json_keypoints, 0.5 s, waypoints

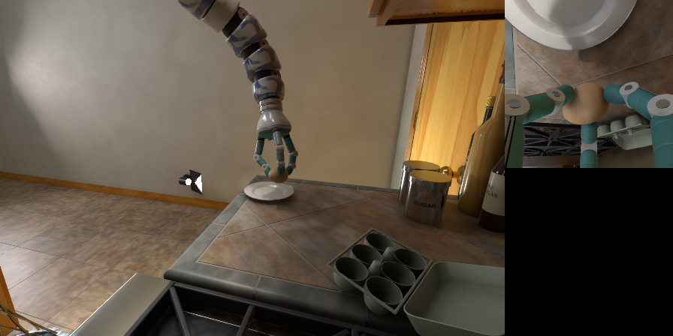R 842 -465 95, -11 -45 -89, 61 -73 30, 36, tips 0 -25 147, 22 13 146, -24 14 146. Camera 482 -1030 318, 43 85 -31, 89 -45 -1
{"arm": {"points": [854.5, -411.2, 201.8, 824.5, -444.3, 86.9, 858.9, -485.5, 103.5], "thumb": [0.0, -24.9, 146.6], "index": [21.9, 12.7, 145.5], "middle": [-24.1, 14.4, 146.1]}}

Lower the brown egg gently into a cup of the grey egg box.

{"arm": {"points": [835.7, -519.7, 218.4, 851.0, -562.3, 105.3, 854.4, -597.5, 126.5], "thumb": [0.0, -13.8, 142.1], "index": [10.6, 6.4, 140.9], "middle": [-11.3, 6.2, 141.0]}}
